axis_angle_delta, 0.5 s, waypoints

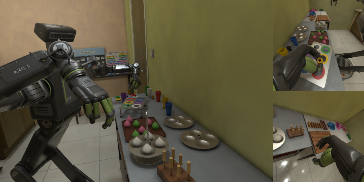R 420 -360 272, 0 0 -100, 94 -34 0, 42, tips 15 18 124, 24 76 125, 7 75 125, -10 40 66, -22 39 59. L 284 460 154, -44 -39 -81, -66 75 1, 16, tips 15 -30 125, 23 -62 125, 6 -61 126, -10 -43 56, -22 -42 51. Base. Camera 645 -784 479, -23 94 -25, 97 22 -7

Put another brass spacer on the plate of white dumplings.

right position: 0.0 0.0 0.0; gripper: 4.2; thumb: 0.0 0.0 0.0; index: 0.0 0.0 0.0; middle: 0.0 0.1 0.0; ring: 0.0 0.0 0.0; little: 0.0 0.0 0.0
left position: 7.8 -18.1 3.3; rotation: -0.12 0.12 0.99 3.3; gripper: 0.2; thumb: 0.0 -1.2 -0.3; index: 0.0 0.4 -0.1; middle: 0.0 0.7 -0.3; ring: 0.0 0.0 0.0; little: 0.1 0.1 0.0
base: 0.0 0.0 0.0
